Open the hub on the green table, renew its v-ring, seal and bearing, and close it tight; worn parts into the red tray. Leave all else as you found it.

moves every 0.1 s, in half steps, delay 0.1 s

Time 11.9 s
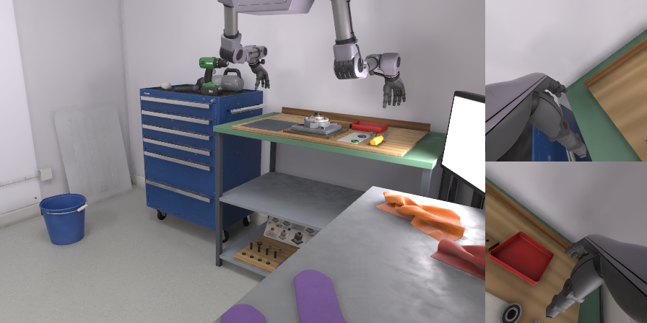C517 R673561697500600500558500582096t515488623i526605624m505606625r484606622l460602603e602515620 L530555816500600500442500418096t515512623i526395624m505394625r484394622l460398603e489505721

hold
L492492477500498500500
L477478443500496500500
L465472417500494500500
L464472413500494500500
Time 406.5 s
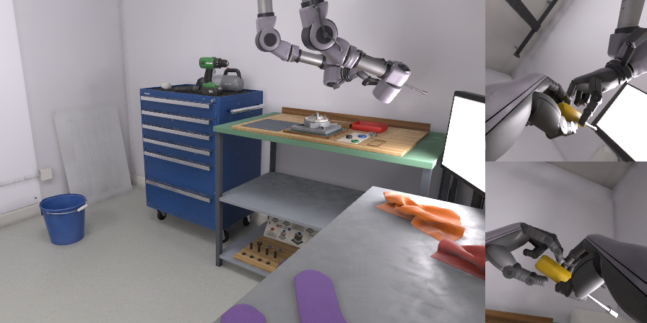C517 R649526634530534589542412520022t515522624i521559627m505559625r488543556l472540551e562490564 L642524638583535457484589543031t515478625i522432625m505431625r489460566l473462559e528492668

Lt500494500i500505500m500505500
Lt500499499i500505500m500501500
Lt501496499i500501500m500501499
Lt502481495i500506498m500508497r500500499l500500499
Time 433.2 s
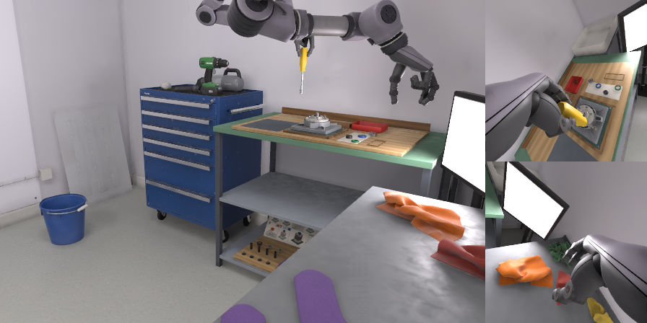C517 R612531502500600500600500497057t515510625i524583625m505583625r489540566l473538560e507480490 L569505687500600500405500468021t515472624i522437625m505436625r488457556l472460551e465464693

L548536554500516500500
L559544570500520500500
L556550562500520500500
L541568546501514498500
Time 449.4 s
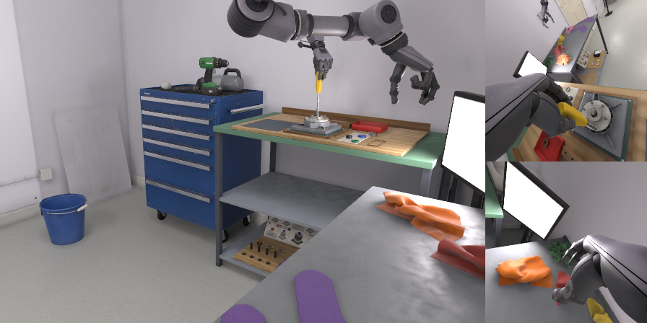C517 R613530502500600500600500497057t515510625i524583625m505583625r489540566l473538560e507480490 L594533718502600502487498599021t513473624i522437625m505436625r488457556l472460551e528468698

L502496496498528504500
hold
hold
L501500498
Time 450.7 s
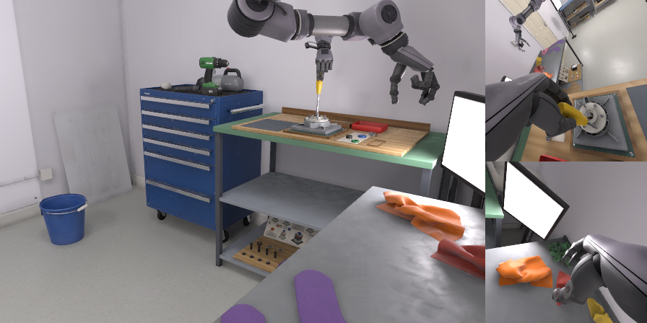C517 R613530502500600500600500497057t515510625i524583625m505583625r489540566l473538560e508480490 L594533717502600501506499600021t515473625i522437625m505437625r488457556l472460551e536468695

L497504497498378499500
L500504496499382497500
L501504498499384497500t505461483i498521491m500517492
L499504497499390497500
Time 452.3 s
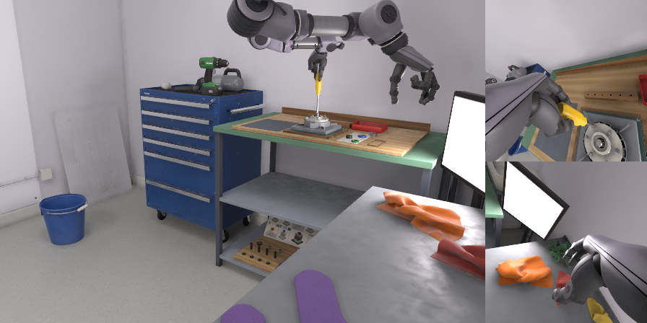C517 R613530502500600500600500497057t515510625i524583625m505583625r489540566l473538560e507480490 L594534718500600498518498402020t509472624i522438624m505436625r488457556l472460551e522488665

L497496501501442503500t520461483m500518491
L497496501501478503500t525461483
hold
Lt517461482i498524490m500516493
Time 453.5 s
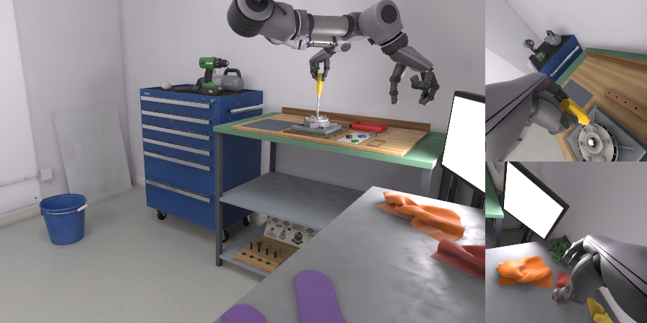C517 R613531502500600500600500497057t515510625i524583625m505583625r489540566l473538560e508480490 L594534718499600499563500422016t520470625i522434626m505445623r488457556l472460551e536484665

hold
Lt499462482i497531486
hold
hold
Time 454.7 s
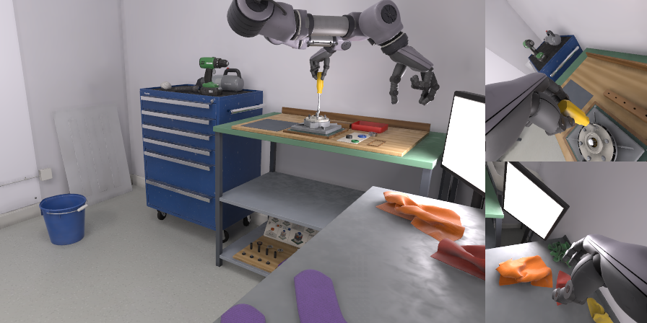C517 R613530502500600500600500497057t515510625i524583625m505583625r489540566l473538560e508480490 L595532718500600498563499422017t513469624i522434626m505441625r488457556l472460551e536484665

L513500501500594500500
L512502499501616498500
L513500499501622498500t508463483m500513494
L515498496501622498500
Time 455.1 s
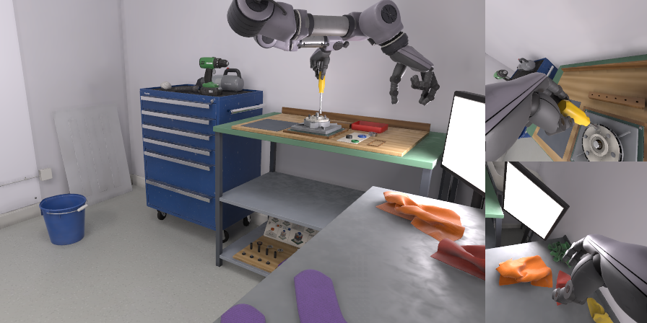C517 R613530502500600500600500497057t515510625i524583625m505583625r489540566l473538560e508480490 L597532718499600499511499401017t512469624i522435626m505440625r488457556l472460551e523488665

L515498496499622497500
L514498493499622497500
L512498492499622497500
L511498490499618497500
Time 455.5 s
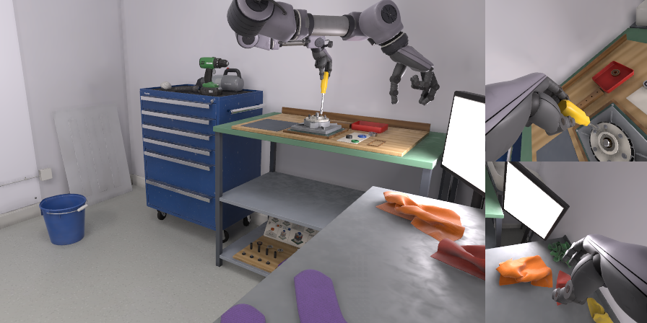C517 R613531502500600500600500498057t515510625i524583625m505583625r489540566l473538560e508480490 L600532717498600500429499430017t514470625i522434626m505441625r488457556l472460551e505486675

L509498491499618497500
L509498491498616499500
L509498491498618499500
L507496488496620498500
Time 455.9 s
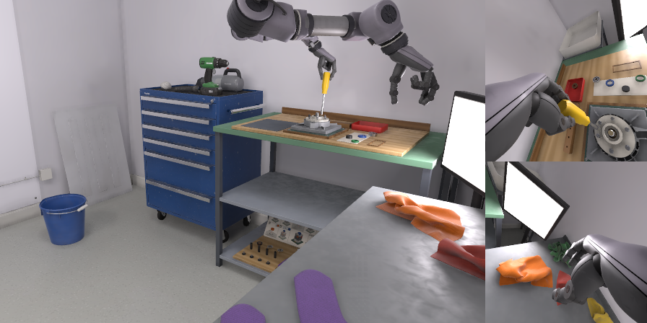C517 R612531502500600500600500497057t515510625i524583625m505583625r489540566l473538560e508480490 L601532715498600502400498507017t514470625i522434626m505441625r488457556l472460551e501477692

L506496487496622498500
L506496487498622499500
L505496485497622501500
L503498488497622501500
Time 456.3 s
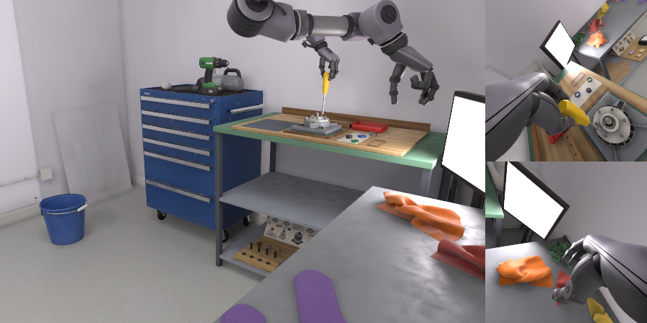C517 R613531502500600500600500497057t515510625i524583625m505583625r489540566l473538560e507480490 L602532712501600503443498582017t514470625i522434626m505441625r488457556l472460551e520472696

L501500494497620501500
L500498496498582504500
L500496496498534504500
hold
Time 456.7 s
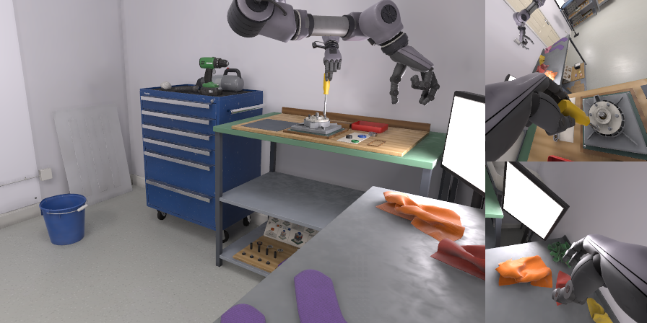C517 R613530502500600500600500497057t515510625i524583625m505583625r489540566l473538560e507480490 L603532711503600500516499599017t514470625i522434626m505441625r488457556l472460551e546466689

hold
hold
L502502501496500498500
L503504503491500496500
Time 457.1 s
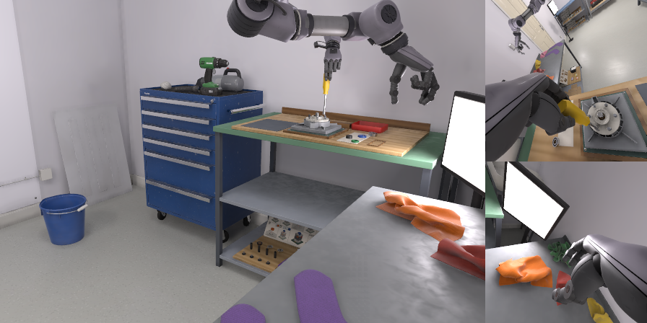C517 R613530502500600500600500497057t515510625i524583625m505583625r489540566l473538560e508480490 L603532711502600500520499598017t514470625i522434626m505441625r488457556l472460551e548466688

L503504503
L500506500t508463483i497530486m500511495
L499506497
hold
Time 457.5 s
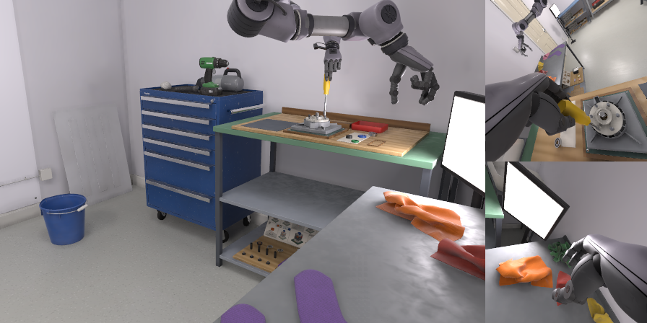C517 R613530502500600500600500497057t515510625i524583625m505583625r489540566l473538560e508480490 L603533711504600496520503598017t514470625i522434626m505441625r488457556l472460551e550464689

hold
hold
L497498497
L497488497
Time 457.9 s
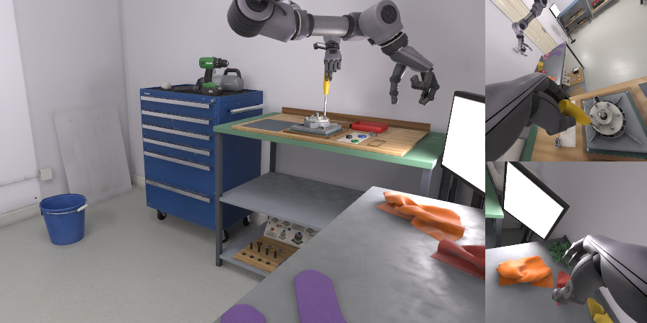C517 R613531502500600500600500497057t515510625i524583625m505583625r489540566l473538560e508480490 L603533711504600496520503598017t515470625i522434626m505442625r488457556l472460551e550464689

L500470500
L502456505500496500500
L498460499500476500500
L491472491499452502500t505462483m500509496
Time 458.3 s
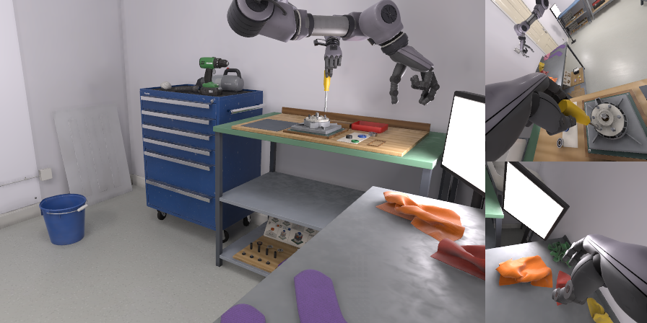C517 R613530502500600500600500497057t515510625i524583625m505583625r489540566l473538560e508480490 L603527711504600497519503598017t516470625i522434626m505442625r488457556l472460551e546465691

L483480484499434502500
L483484479497426501500
L484486478497424501500
L482486477497420501500
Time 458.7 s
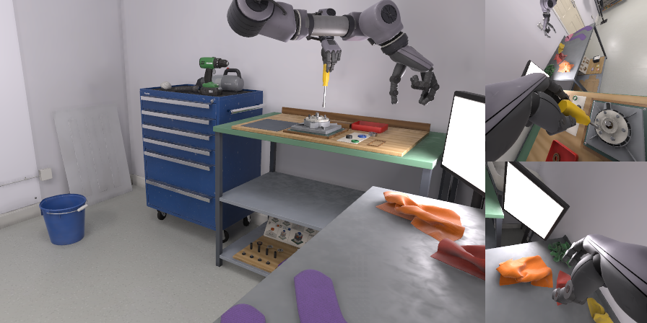C517 R613530502500600500600500498057t515510625i524583625m505583625r489540566l473538560e508480490 L601522708503600499477502597017t515470625i522435626m505442625r488457556l472460551e525469698

L481486479497420501500
L483486479497422501500
L484486478497422501500
L484486478498422499500
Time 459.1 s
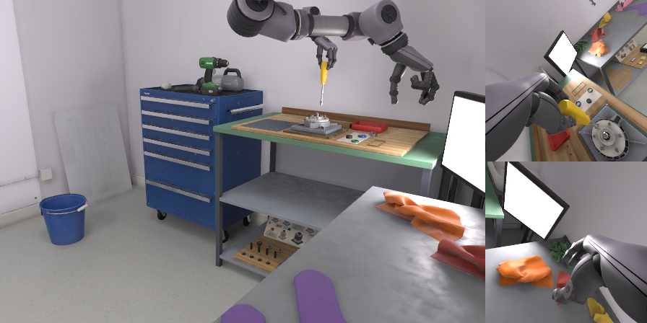C517 R613530502500600500600500498057t515510625i524583625m505583625r489540566l473538560e508480490 L597519704502600500427501569017t515470625i522435626m505442625r488457556l472460551e502467704

L484486478500422500500
L486486478500424500500
L486484476500422500500
L485486480501428503500
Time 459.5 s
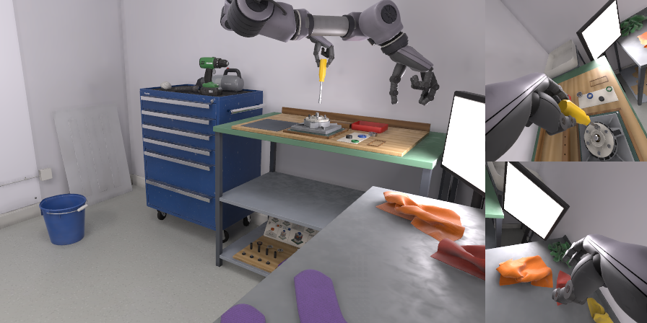C517 R613531502500600500600500497057t515510625i524583625m505583625r489540566l473538560e508480490 L593516699501600500402501518017t515470625i522435626m505442625r488457556l472460551e488469699

L490492489502452501500
Lt504462482
hold
hold
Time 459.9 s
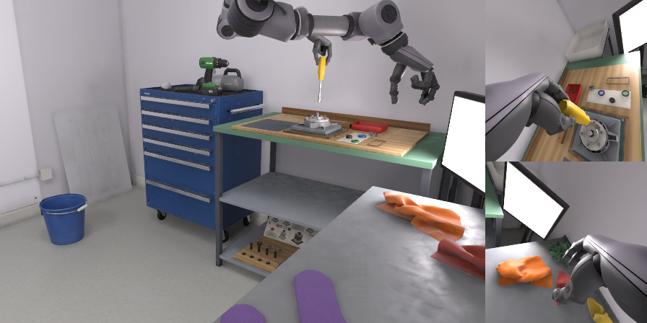C517 R613530502500600500600500497057t515510625i524583625m505583625r489540566l473538560e508480490 L591515696501600500401501483017t515470625i522435626m505442625r488457556l472460551e486477687

hold
hold
hold
L498500499
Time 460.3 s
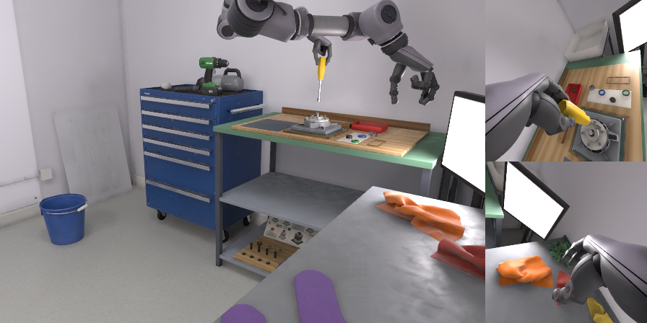C517 R613531502500600500600500497057t515510625i524583625m505583625r489540566l473538560e508480490 L591515696500600500401500484017t514470625i522435626m505441625r488457556l472460551e486478687

hold
hold
hold
R499486537500490500500
R498472574500480500500
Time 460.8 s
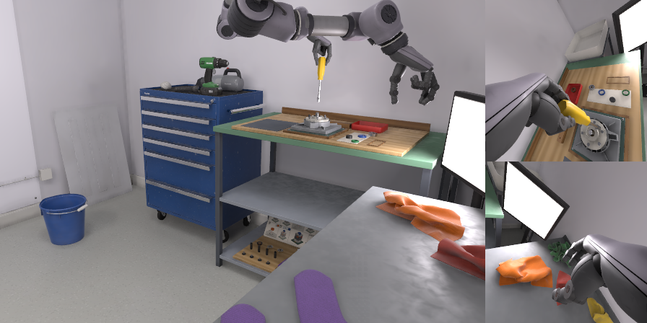C517 R613530502500600500600500497057t515510625i524583625m505583625r489540566l473538560e508480490 L591515696500600500401500484017t514470625i522435626m505441625r488457556l472460551e486478687

R499464591500476500500 L501498503t507462483
R500462590500476500500
R500464590500476500500
R499464591500476500500
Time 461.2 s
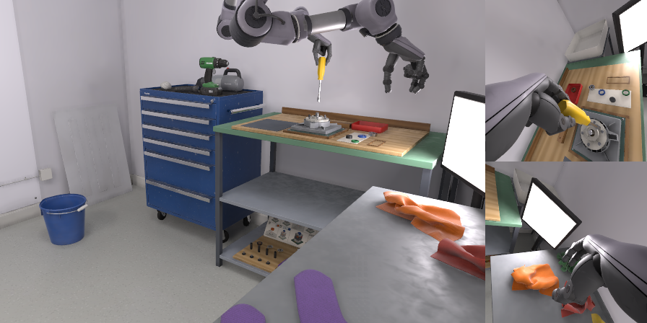C517 R612524518500600500599500513057t515510625i524583625m505583625r489540566l473538560e508487505 L591515696500600501401500484017t514470625i522435626m505441625r488457556l472460551e486478687

R499464591502476501500
R499468581501478503500
R501478553500486500500
hold
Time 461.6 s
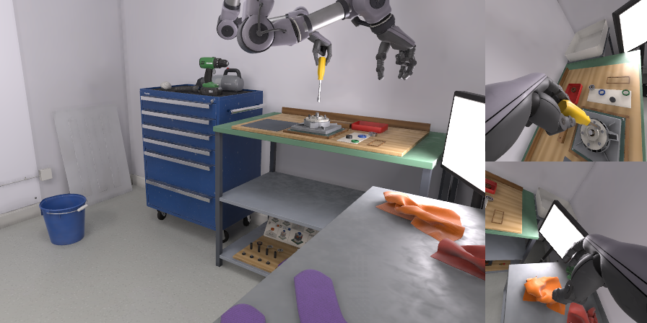C517 R612516537500600500595500530057t515510625i524583625m505583625r489540566l473538560e513492529 L591515696500600501401500484017t514470625i522435626m505441625r488457556l472460551e486478687

hold
hold
hold
hold
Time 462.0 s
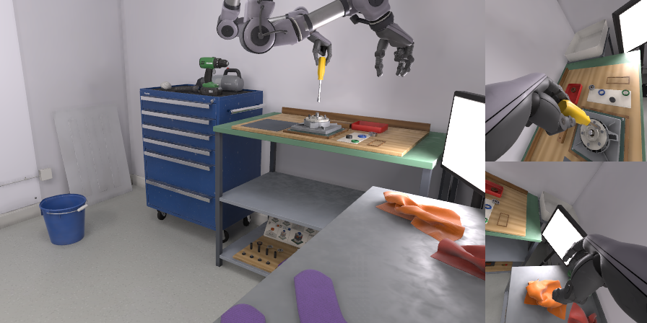C517 R612515539501600500595499532057t515510625i524583625m505583625r489540566l473538560e513492533 L591515696500600500401500484017t514470625i522435626m505441625r488457556l472460551e486478687

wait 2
R498502499
hold
R500500500
hold
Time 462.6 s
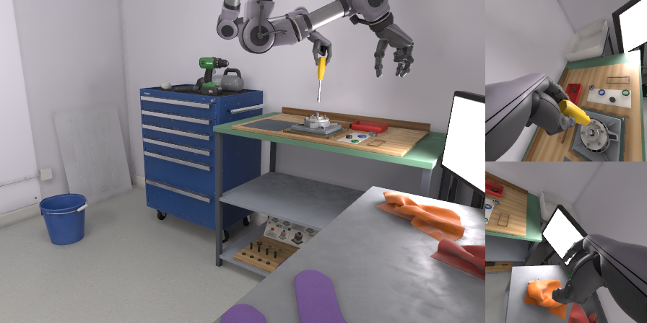C517 R612516539501600500595500532057t515510625i524583625m505583625r489540566l473538560e513492532 L591515696500600500401500484017t514470625i522435626m505441625r488457556l472460551e486478687

B502502500
B508510500
B517521501
B527531502
B534539502
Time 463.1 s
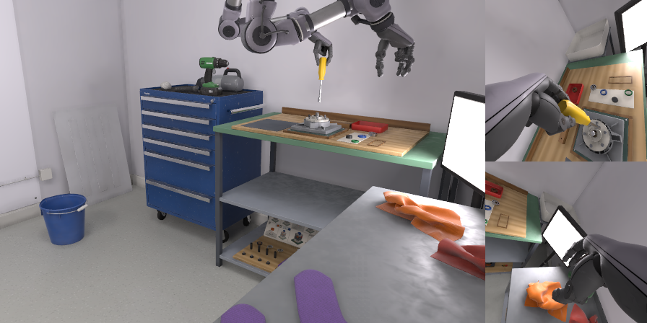C517 R614516544501600500595500532057t515510625i524583625m505583625r489540566l473538560e516492537 L593515701500600500401500484017t514470625i522435626m505441625r488457556l472460551e489478692

B539545503
B540547503
B540547503
B538544502
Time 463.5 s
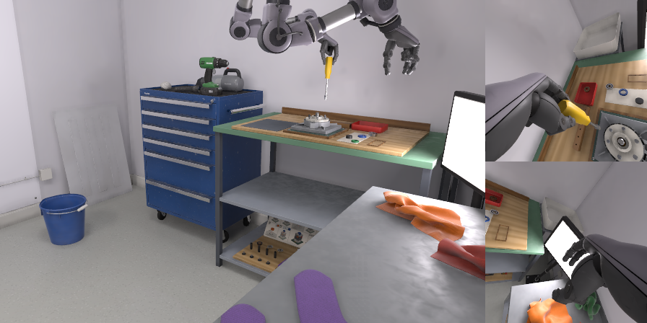C517 R628516565501600500595499533057t515510625i524583625m505583625r489540566l473538560e529492557 L605515722500600500402500483017t514470625i522435626m505441625r488457556l472460551e501478712

B533539502
B528532502
B519523502
B510512501
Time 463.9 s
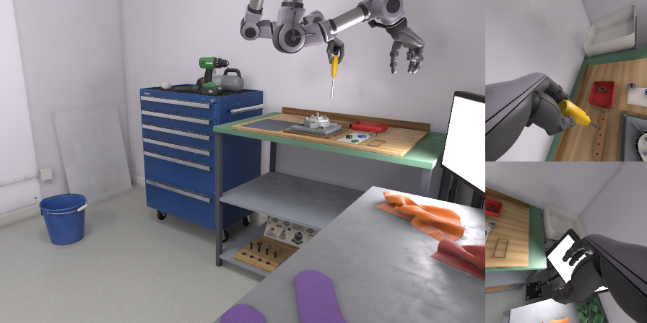C517 R640516585501600500594499533057t515510625i524583625m505583625r489540566l473538560e541492577 L616514742500600501402500482017t514470625i522435626m505441625r488457556l472460551e512478731

hold
hold
Lt507462482m500508496
hold
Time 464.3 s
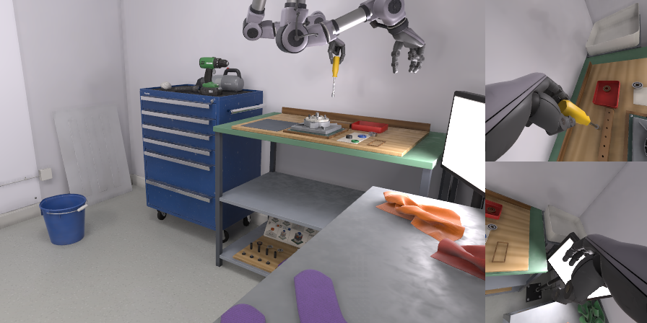C517 R642516588500600500594500533057t515510625i524583625m505583625r489540566l473538560e543492580 L618515745500600500402500482017t514470625i522435626m505441625r488457556l472460551e513478734

hold
R502500505503498497500t500502499i500499500 L503500495501502498500
R508502530519490487500t500502500 L511502472500506487500
R513506557535482477500t501508500i500496500m500497500r500500499l500500499 L520506443499512473500
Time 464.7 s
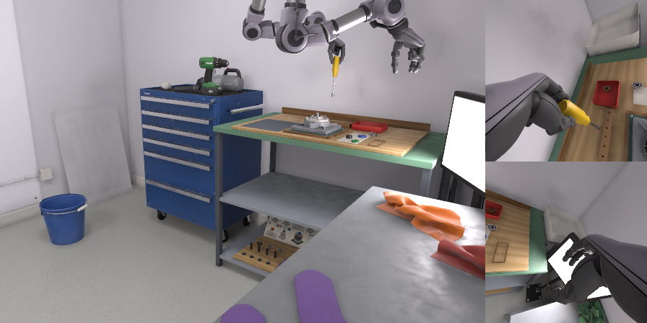C517 R642516589501600501594499534057t515511624i524582625m505583625r489540566l473538560e543492579 L618515745501600501402501482017t515470625i522435626m505441625r488457556l472460551e513478734

R515508568545480470500t500501500i500499500m500499500r500499500 L522510429499516469500
R517508574547478469500t500503500i500498500m500498500r500499500 L525508428500516467500
R518510576548478467500t500498500i500501500r500500501 L526508428498516466500
R518510575548478467500r500501500l500500501 L525510428498518466500
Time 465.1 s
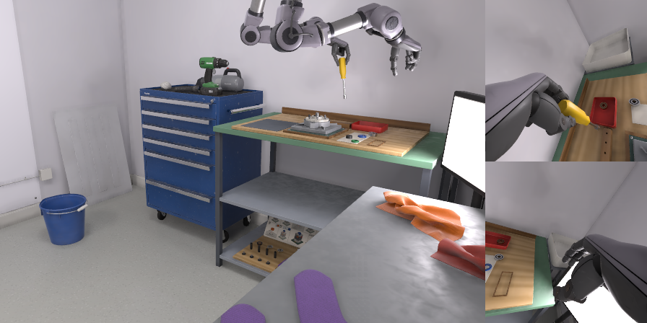C517 R646517604518594530585470543051t515515624i523580625m505581625r489539566l473538559e538491574 L624516731521598499403521493017t515470625i522435626m505441625r488457556l472460551e510485718

R519512573548478467500t500498500 L525508432498518466500
R521512574548478467500 L526510430498516466500
R521512574547478469500 L526510430498516466500
R520512571547478471500 L525510432497518468500
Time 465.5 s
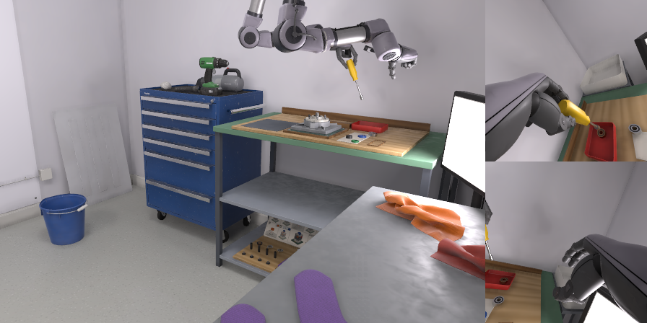C517 R650519621530572562567438540052t515514624i524581625m505580625r489540566l473538560e541491569 L630518716544589495411545504017t515470625i522435626m505441625r488457556l472460551e509488701

R525512571547478469500 L527510433497518468500
R525510571546480468500 L527510433498518466500
R518502546532488479500 L527510431498518466500
R507498519 L525510432498518466500
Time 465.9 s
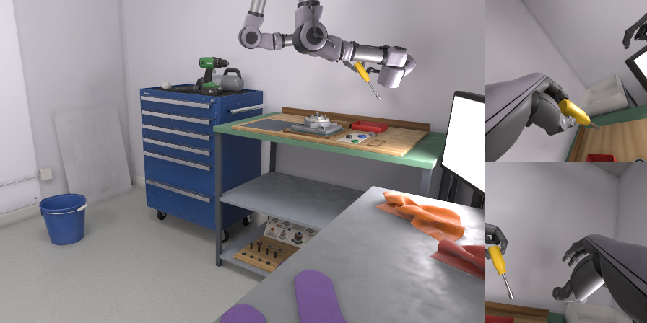C517 R655520637531541586546414524052t515513624i524581625m505580625r489540566l473538560e559492572 L636520701563576488425565514017t515470625i522435626m505441625r488457556l472460551e510489692

R502500501503498499500 L527512427496518465500
R500500500 L526512428497520468500
L529508432498520466500
L529508432498520466500
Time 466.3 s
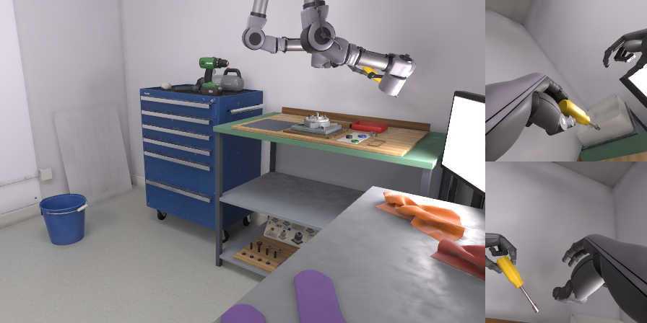C517 R656520640530535589543412520052t515513624i524581625m505580625r489540566l473538560e563491573 L642522686578560479444580521017t515470625i522435626m505441625r488457556l472460551e515490694

L529508432496518465500
L530510430496520465500
L531510433499520464500
L529508438498518466500
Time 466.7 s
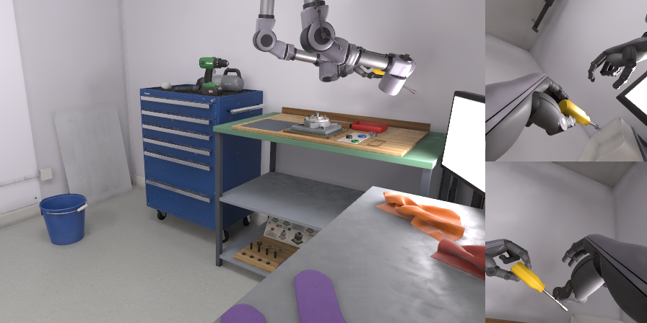C517 R655520640530535589543412520052t515513624i524581625m505580625r489540566l473538560e563491573 L649524670587539468468591526017t515470625i522435626m505441625r488457556l472460551e528492692

L520504456497514477500
hold
hold
hold
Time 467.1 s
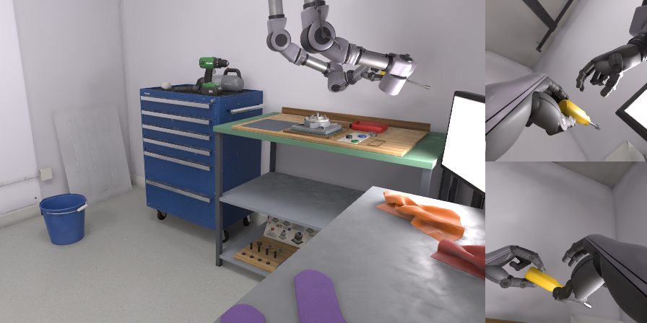C517 R656520639530535589543412520052t515513624i524581625m505580625r489540566l473538560e563491573 L653524661589524461486595527017t515470625i522435626m505441625r488457556l472460551e541492691

hold
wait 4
L498500499
hold
hold
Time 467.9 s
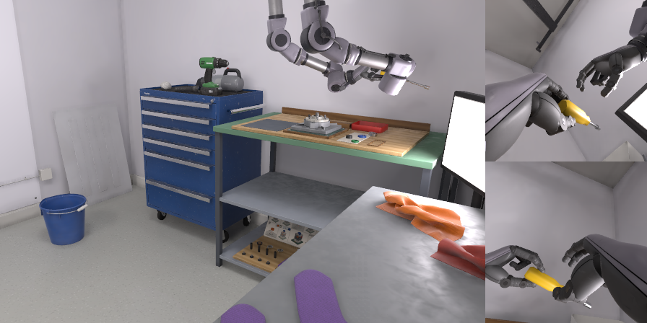C517 R656520640530535589543412520052t515513624i524581625m505580625r489540566l473538560e563491573 L653524661588524460486595527017t515470625i522435626m505441625r488457556l472460551e541492691

L500498500
hold
R501500503
R507508523
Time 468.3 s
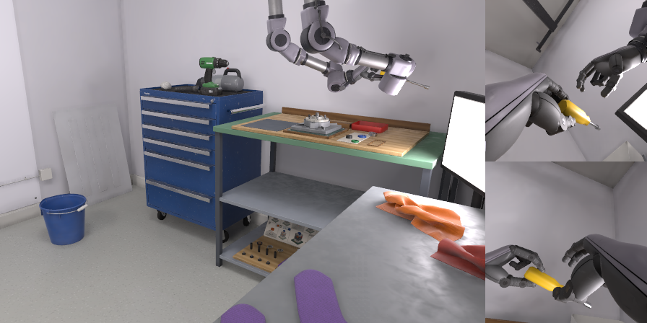C517 R655520640530535589543412520052t515513624i524581625m505580625r489540566l473538560e563491573 L653524661588524460486595527017t515470625i522435626m505441625r488457556l472460551e541492691

R515518544501498498500
R518522557499498497500
R516522556499498497500
R511518543
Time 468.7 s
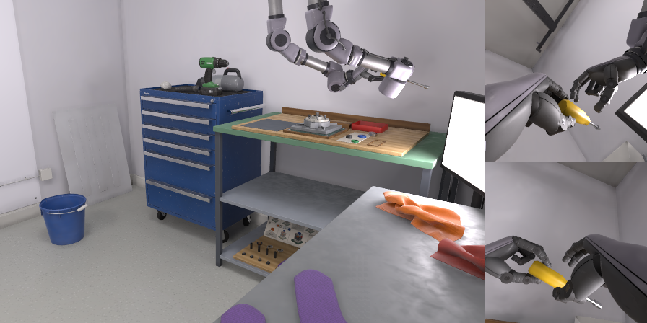C517 R658523649530534589541411521052t515513624i524581625m505580625r489540566l473538560e568491579 L653524661588524460486595527017t515470625i522435626m505441625r488457556l472460551e541492691

R508510526
R507506514
R505506513
R504504511
